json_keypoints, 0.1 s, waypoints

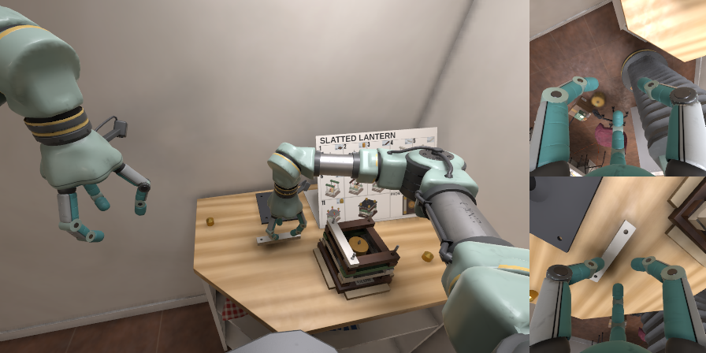R 501 -242 66, -1 0 -100, -99 10 1, 44, tips 0 -30 146, 25 15 146, -26 15 146. L 452 109 316, 0 0 -100, 0 -100 0, 63, tips 0 40 147, 35 -20 147, -35 -20 147. Base. Camera 108 -32 606, 74 -29 -61, -36 -93 0
{"right": {"points": [501.2, -242.4, 186.2, 532.3, -245.6, 66.0, 468.8, -239.0, 66.3], "thumb": [0.0, -30.0, 146.4], "index": [25.4, 15.4, 146.1], "middle": [-25.8, 15.5, 146.2]}, "left": {"points": [451.8, 108.7, 435.6, 451.6, 67.1, 315.6, 451.5, 150.5, 315.7], "thumb": [0.0, 39.9, 146.8], "index": [34.5, -19.5, 146.9], "middle": [-34.5, -19.5, 146.9]}, "base": [0.0, 0.0, 0.000]}

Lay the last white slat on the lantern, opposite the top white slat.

{"right": {"points": [506.0, -236.7, 176.7, 537.6, -243.0, 56.7, 474.9, -230.9, 56.6], "thumb": [0.0, -29.8, 146.3], "index": [24.9, 15.1, 146.1], "middle": [-25.3, 15.6, 146.1]}, "left": {"points": [451.1, 108.8, 435.8, 451.0, 66.9, 315.9, 450.9, 150.5, 315.8], "thumb": [0.0, 40.7, 146.9], "index": [34.9, -19.6, 147.0], "middle": [-34.9, -19.6, 147.0]}, "base": [0.1, 0.3, 0.001]}
